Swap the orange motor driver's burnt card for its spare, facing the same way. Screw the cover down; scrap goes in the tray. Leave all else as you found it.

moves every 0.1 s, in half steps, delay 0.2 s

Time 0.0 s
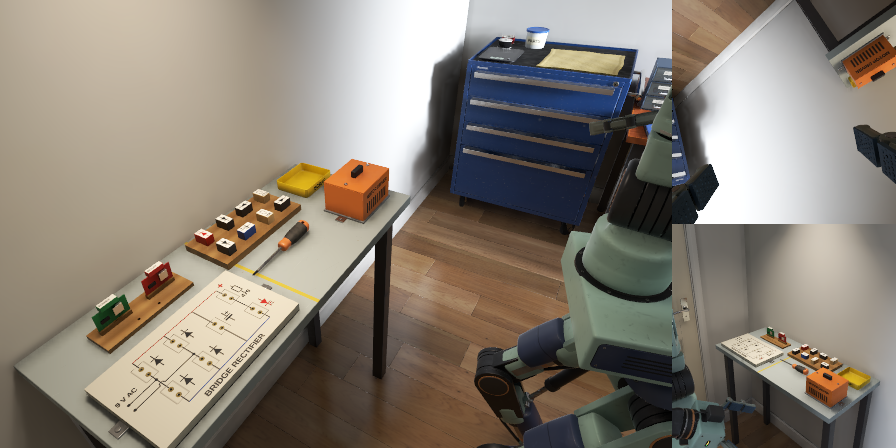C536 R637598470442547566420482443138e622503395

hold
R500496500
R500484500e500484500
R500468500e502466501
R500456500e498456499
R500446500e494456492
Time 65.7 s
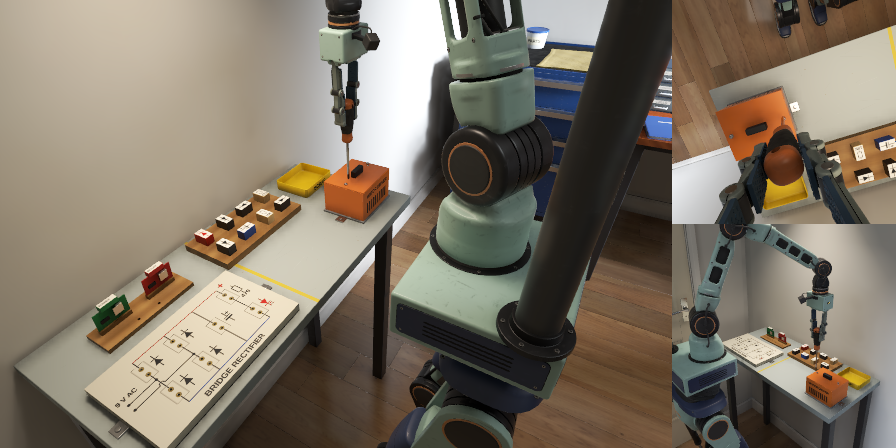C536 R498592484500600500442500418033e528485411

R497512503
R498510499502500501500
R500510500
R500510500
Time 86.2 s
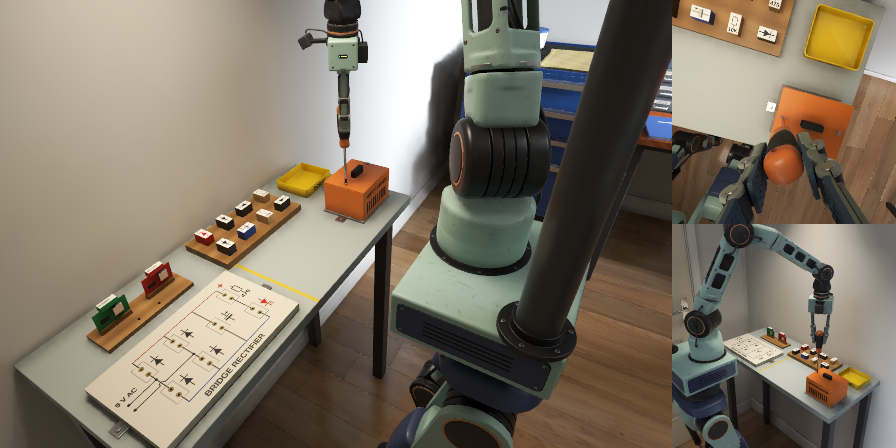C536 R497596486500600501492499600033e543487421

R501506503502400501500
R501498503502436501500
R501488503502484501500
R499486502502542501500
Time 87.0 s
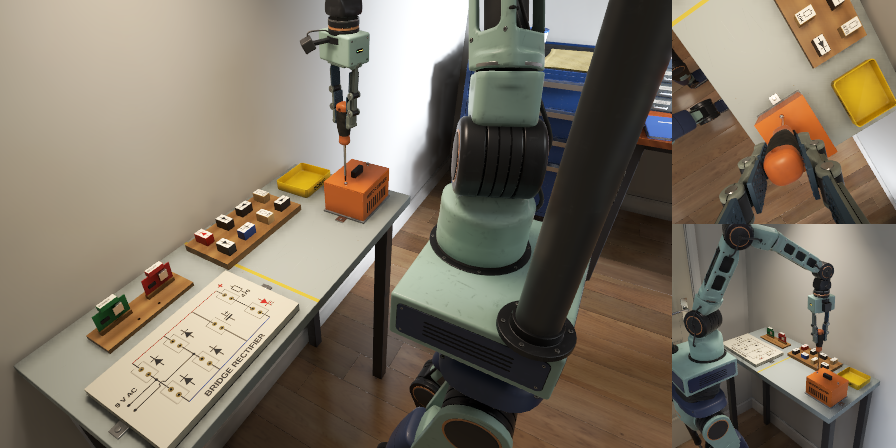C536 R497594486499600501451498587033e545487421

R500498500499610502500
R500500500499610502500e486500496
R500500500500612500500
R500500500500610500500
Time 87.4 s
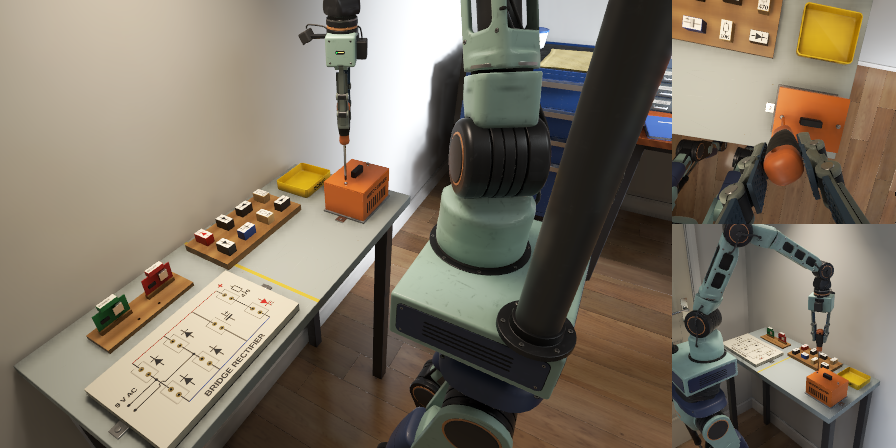C536 R497594486501600501532498595033e541486420

R500500500499612502500
R500500500499612502500
R500498500499610502500
R500498500499610502500
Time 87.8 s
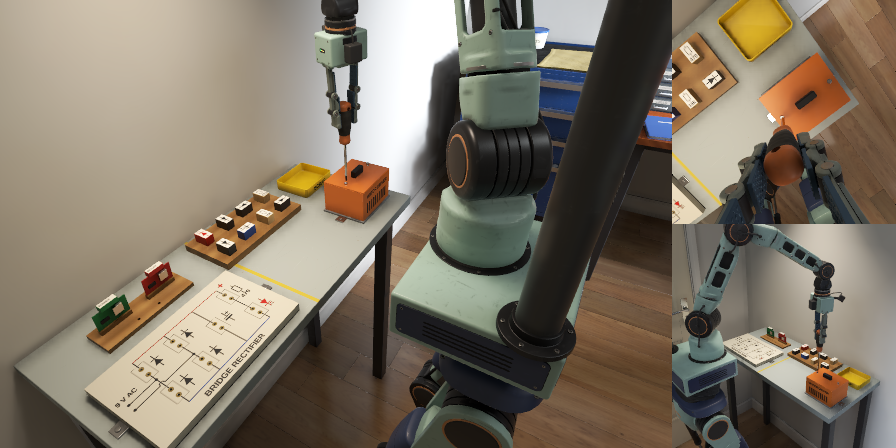C536 R497595486502600500592498540033e537486419

R501500498500610500500
R501500498500612500500e492500499
R498500499499610502500
R500500500499612502500
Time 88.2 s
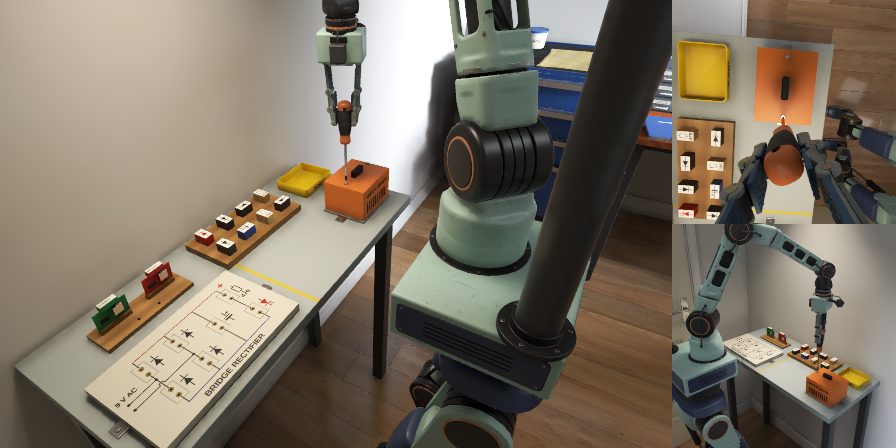C536 R497594486502600499592498460033e534486418

R500500500499612502500
R500498500500612500500
R500500500500612500500
R500500500500610500500
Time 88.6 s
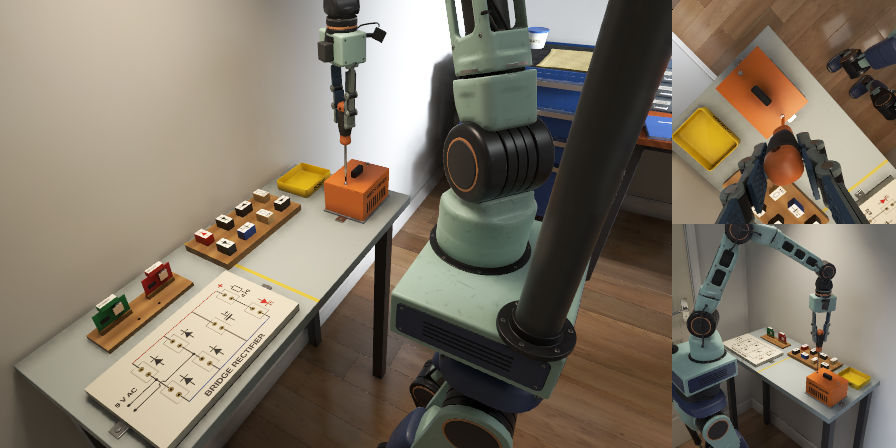C536 R497594486500600498541498409033e533486417

R500502500500604500500
R500502500502580501500
R500504500502548501500
R500510500500520500500
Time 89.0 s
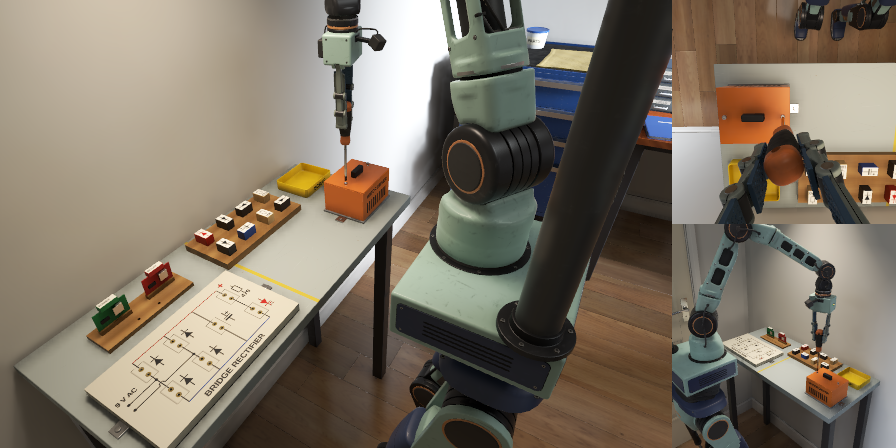C536 R497594486499600498462498408033e530486415

R500516500
hold
R500506500500500500500
hold
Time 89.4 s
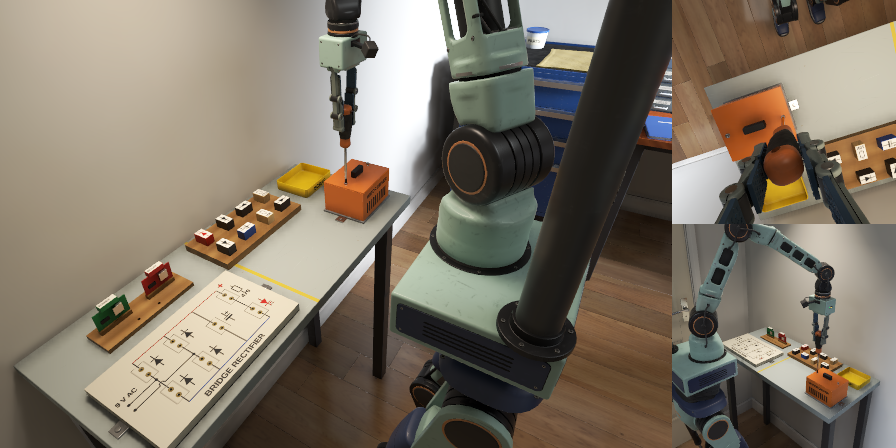C536 R497596486499600499442499418033e529486415

hold
R500506500500456500500e512500508
R500506500500412500500
R502506501500396500500
R500506500501394498500
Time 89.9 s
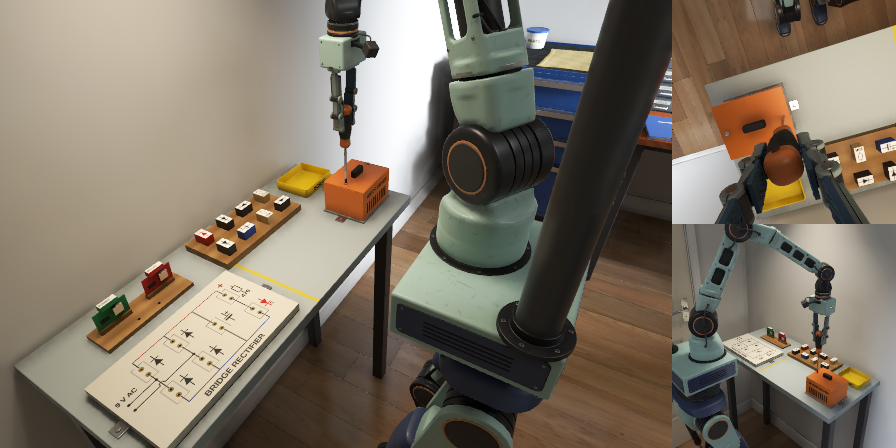C536 R497596486499600499461499408033e530486416

R500506500501392498500
R502506501501394498500
R502506501501394498500
R502506501501394498500
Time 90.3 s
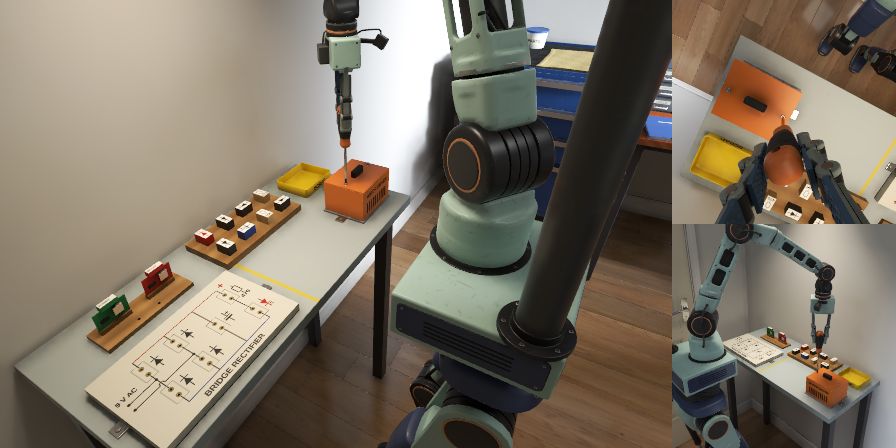C536 R497596486500600498537498407033e532486418

R502506501501392498500e517502510
R502506501501392498500
R502506501501394498500
R500506500501394498500
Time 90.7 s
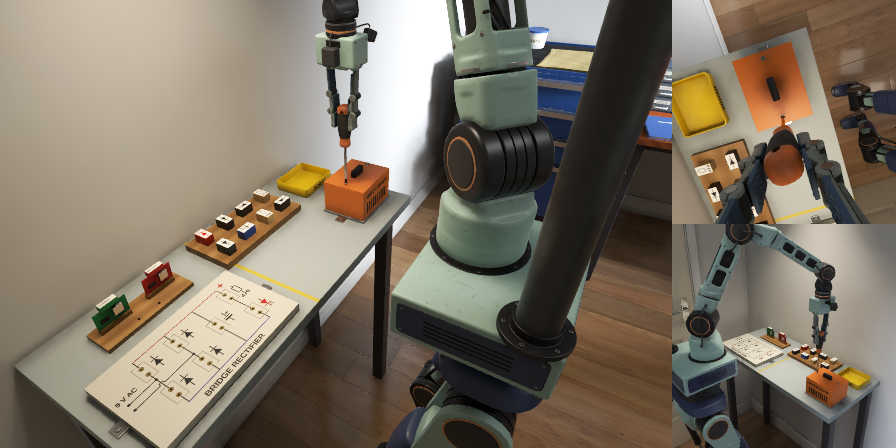C536 R497596486501600499588498452033e535486419

R500506500501394498500
R502506501501392498500
R502506501501392498500
R502506501501392498500e521504512
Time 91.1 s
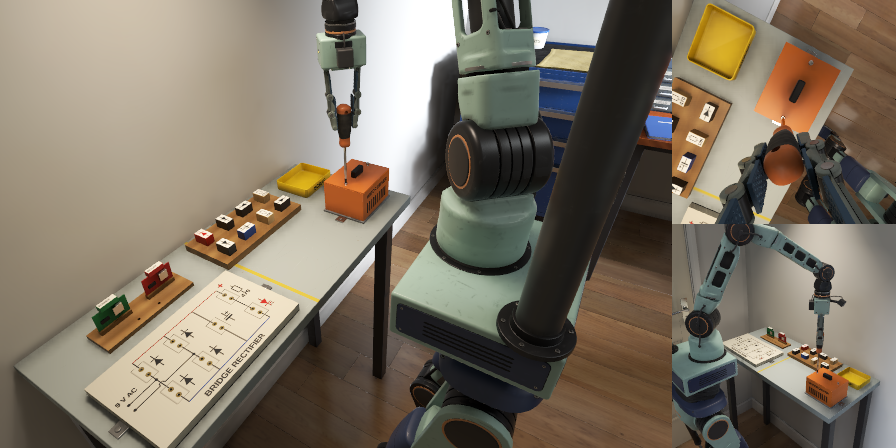C536 R497596486501600500593499536033e538486420

R502506501501392498500
R501506503501392498500
R501506503501394498500
R501506503501394498500
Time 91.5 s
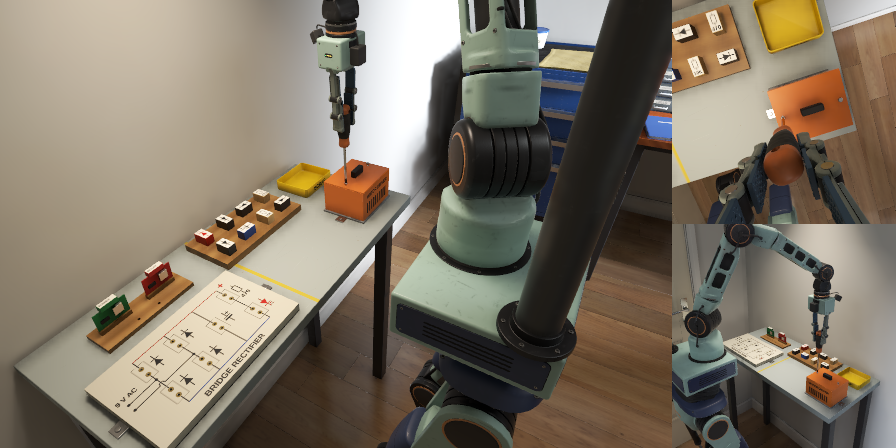C536 R497596486500600501539499592033e542487421

R502506501503394499500
R502506501503394499500e526506511
R501506503503394499500
R501506503503400499500
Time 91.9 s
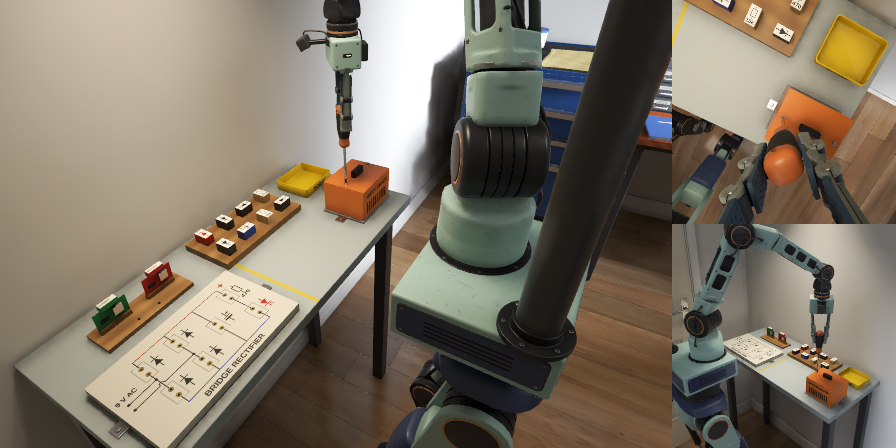C536 R497596486500600501463499593033e547488423

R501498503503436499500
R499488502502482501500
R499486502502542501500
R500492500502588501500
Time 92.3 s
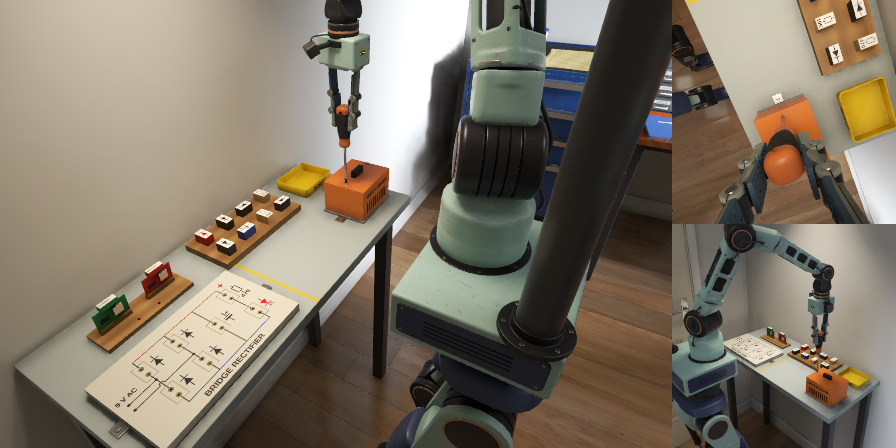C536 R497596486499600501420499560033e550489425

R498498499500606500500
R500498500499610502500
R500498500499610502500e485498493
R500500500499612502500
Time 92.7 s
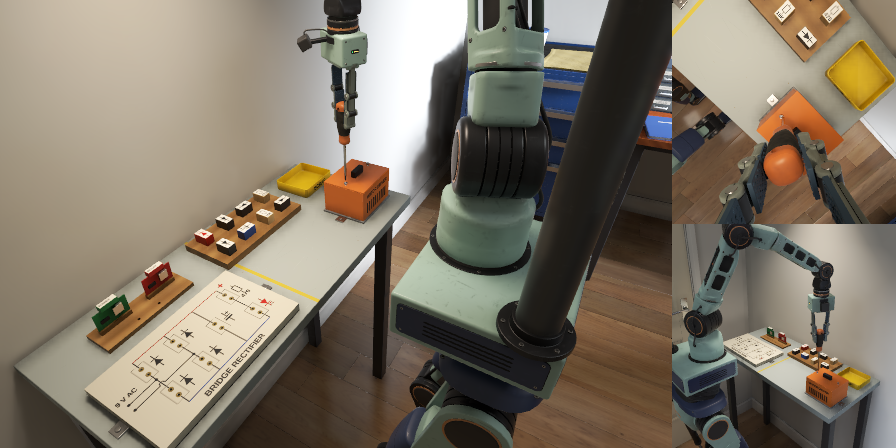C536 R497594486500600502470498595033e544487421

R500500500499610502500
R500500500499610502500
R500500500500612500500
R500500500499612502500
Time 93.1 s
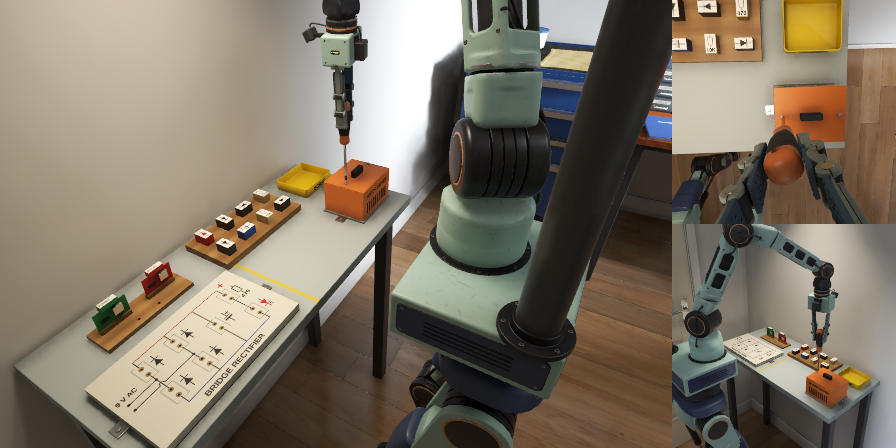C536 R497594486501600501550498587033e541486420

R500498500499610502500
R500498500499610502500
R500500500500612500500
R500500500500612500500e492500499
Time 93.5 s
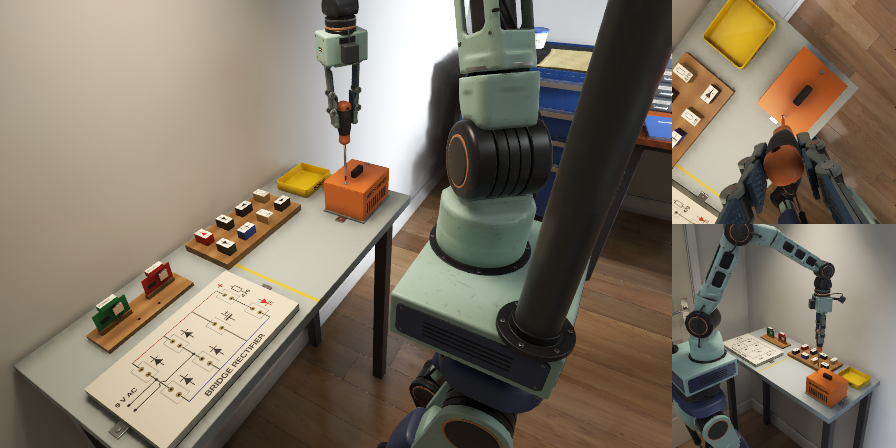C536 R497594486502600500598498521033e537486418

R501500498499610502500
R501500498499612502500
R500500500499610502500
R499500502499610502500
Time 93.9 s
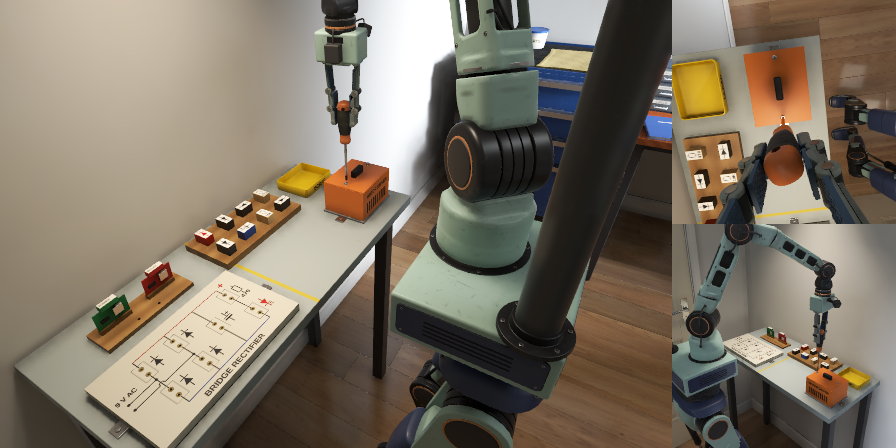C536 R497594486501600498581498441033e535486418

R500500500500612500500
R500498500500610500500
R498500499502610501500
R500502500500604500500
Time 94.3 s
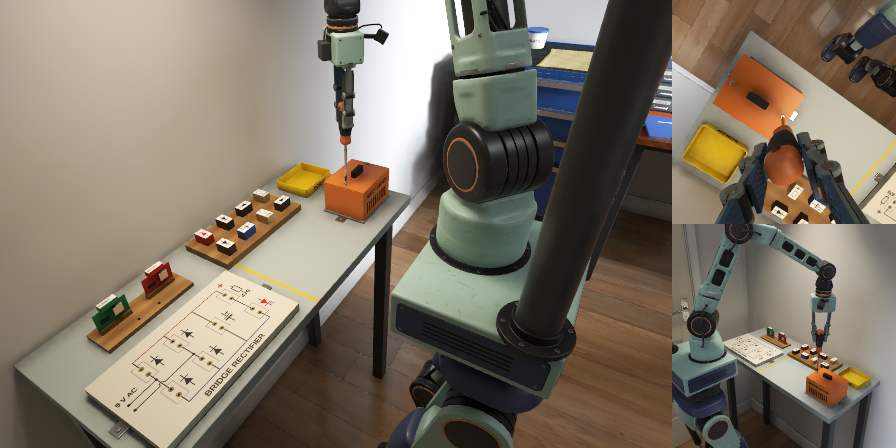C536 R497594486500600498511498401033e532486416

R500502500499578502500
R500504500500548500500
R501510498500522500500e503500503
R500516500
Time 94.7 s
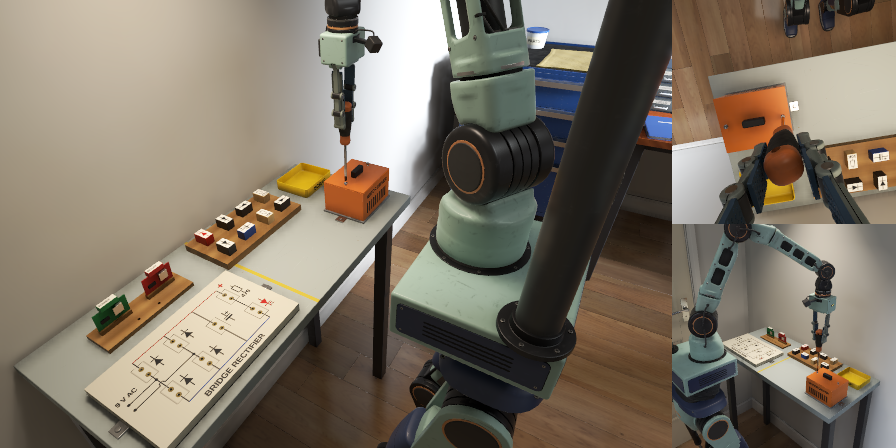C536 R497595486499600499450498413033e530486415

hold
R500506500
hold
hold
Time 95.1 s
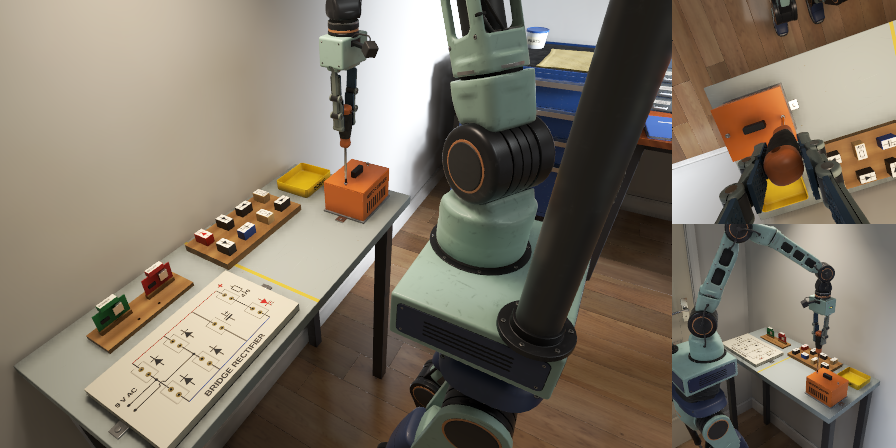C536 R497596486499600499442498419033e530486416

R500506500500456500500
R500506500500412500500
R500506500501394498500
R500506500501394498500
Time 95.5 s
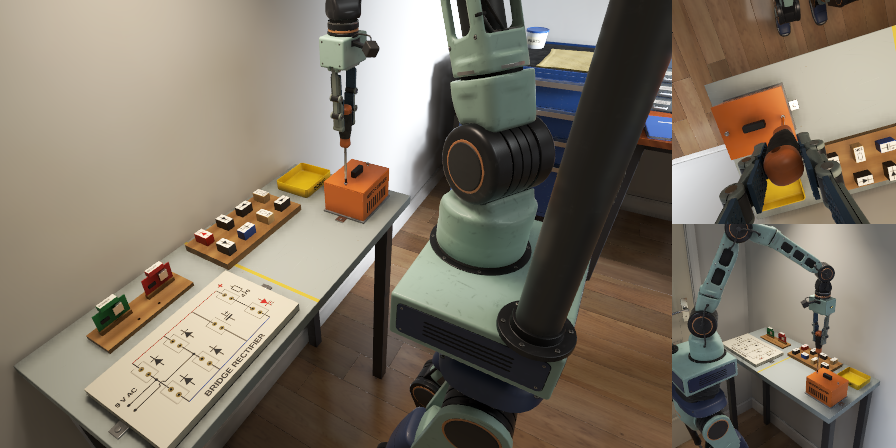C536 R497596486499600499461498408033e531486416

R502506501501394498500
R502506501500394500500
R502506501501394498500e517502510
R500506500501394498500
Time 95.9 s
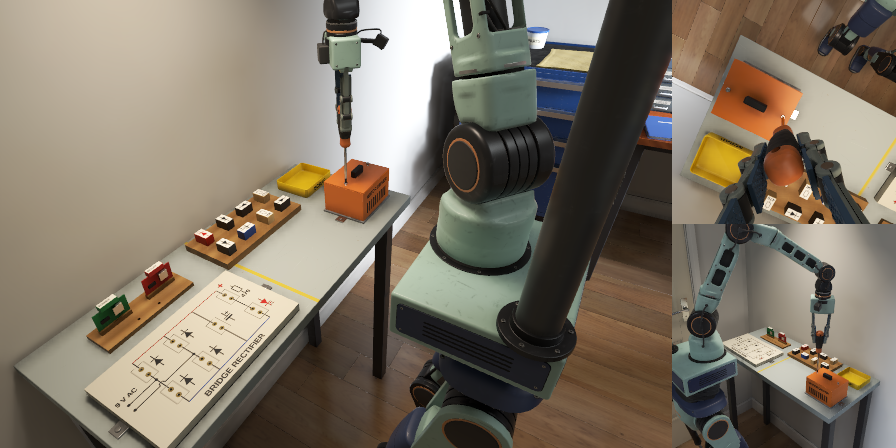C536 R497596486500600498537498407033e533486418

R502506501501394498500
R502506501501392498500
R502506501501394498500
R502506501501394498500
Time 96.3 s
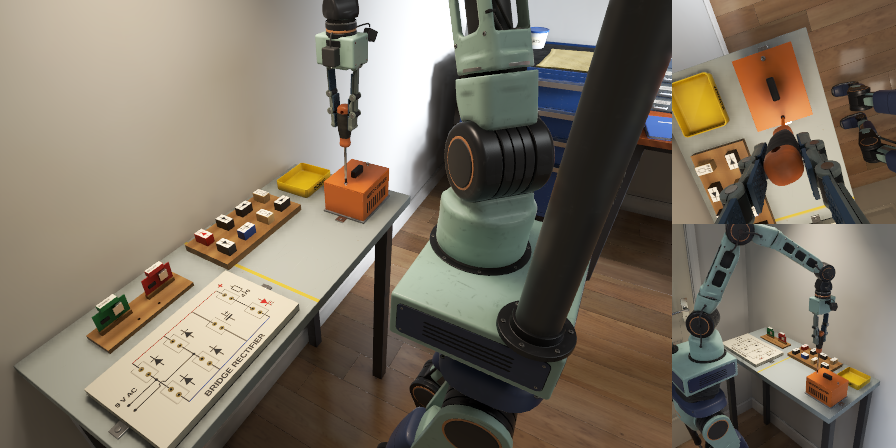C536 R497596486501600499592499461033e536486419

R502506501501394498500
R500506500501394498500e517502510
R500506500501392498500
R502506501501394498500
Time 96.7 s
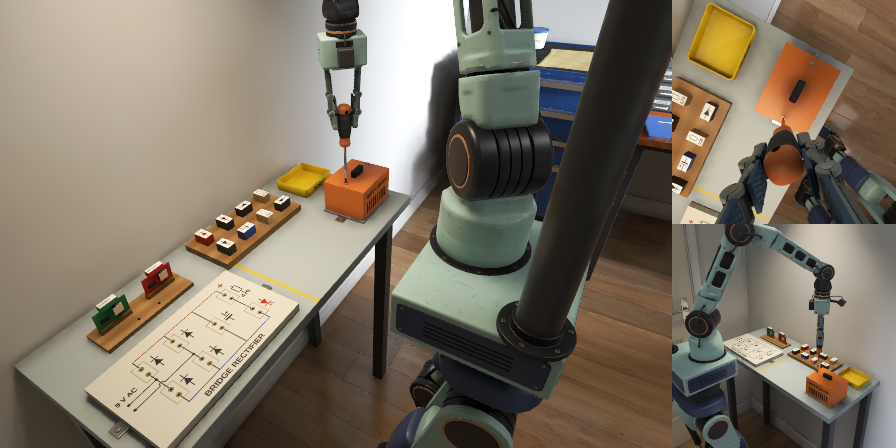C536 R497596486501600500593499537033e539486420

R502506501501394498500
R501506503501392498500
R501506503501392498500e523506512
R502506501501394498500
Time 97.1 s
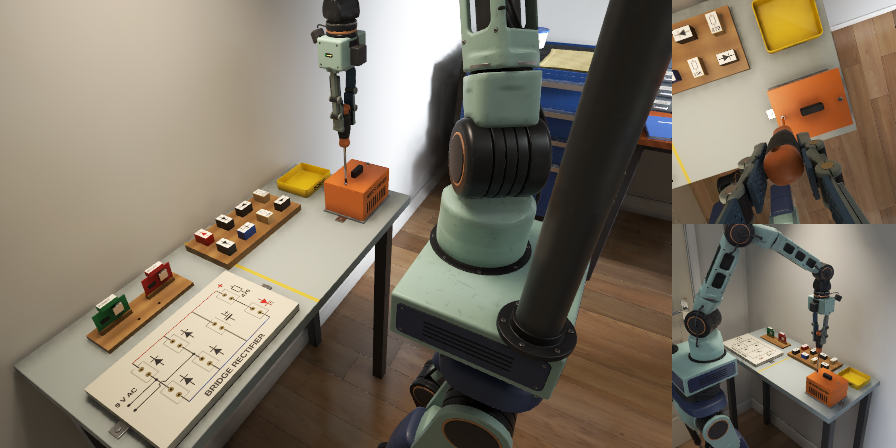C536 R497596486501600501549499587033e542487421

R502506501503394499500
R502506501503394499500
R501506503503392499500
R501506503501398498500e528510517
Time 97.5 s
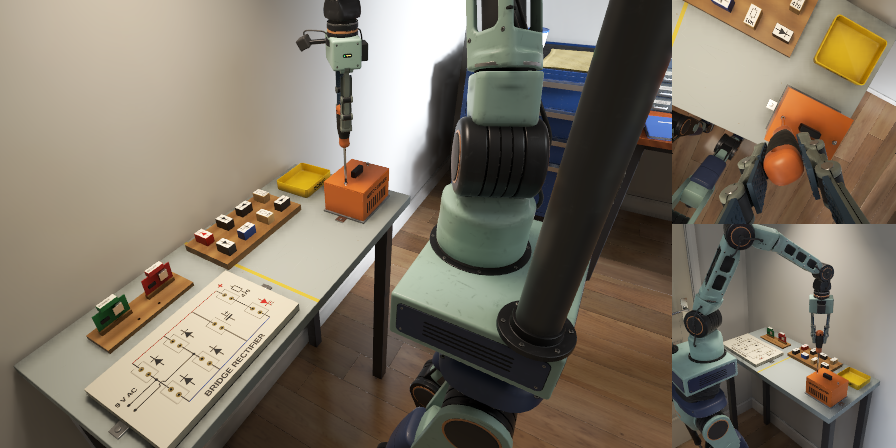C536 R497596485499600501464499593033e547488424

R499498502503438499500
R499488502502484501500
R499486502502540501500
R500492500500586500500
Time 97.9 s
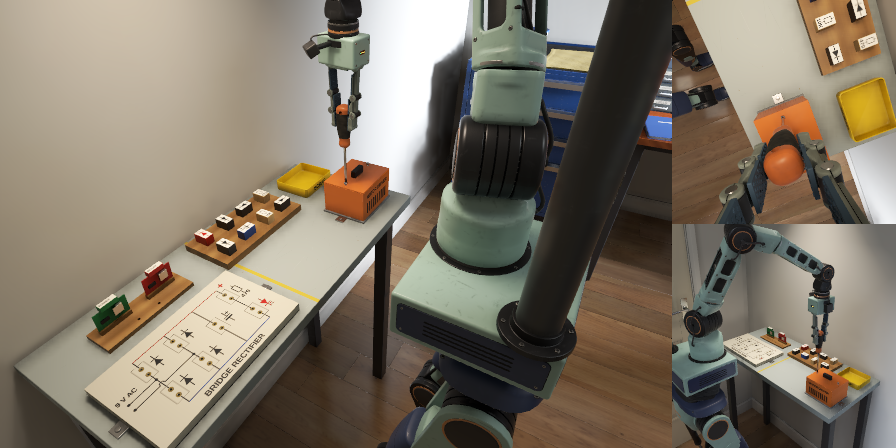C536 R497596486499600501419499559033e551489425

R500498500500608500500
R500498500499612502500
R501500498499610502500
R500500500500610500500e485498495
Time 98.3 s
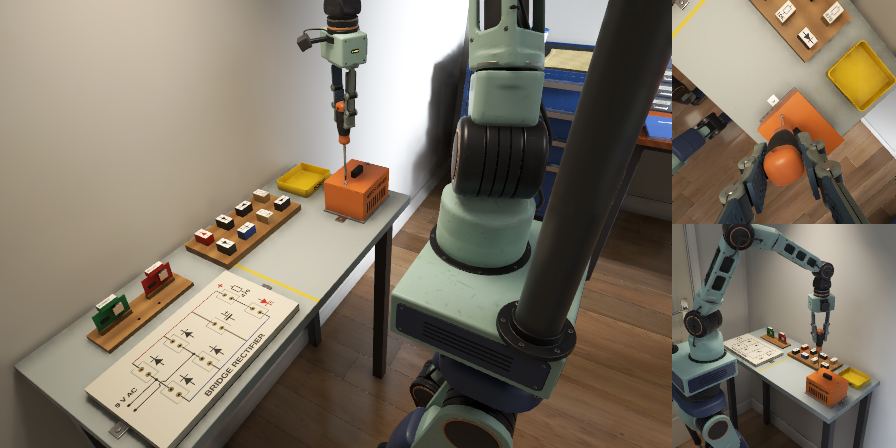C536 R497594486500600502460498592033e547487422

R499500502500612500500
R500500500499610502500
R500498500499610502500
R500498500499612502500
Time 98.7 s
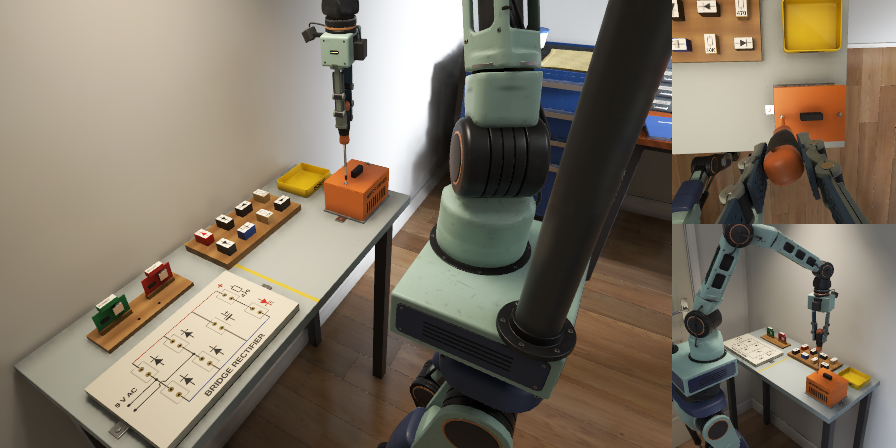C536 R497594486502600502541498591033e543487421

R500500500499612502500
R501500498500610500500
R501500498500612500500
R500500500499610502500e493500497
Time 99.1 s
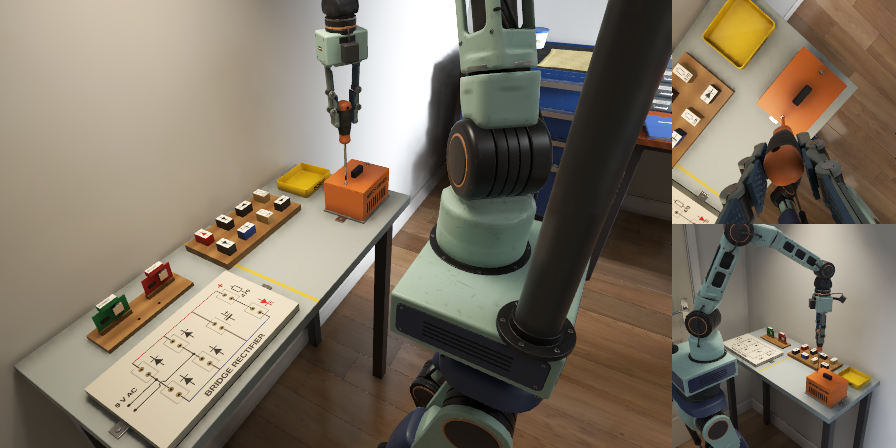C536 R497594486502600500598498521033e538486419

R500500500499610502500
R500500500499610502500
R497498501502612501500
R500498500500612500500
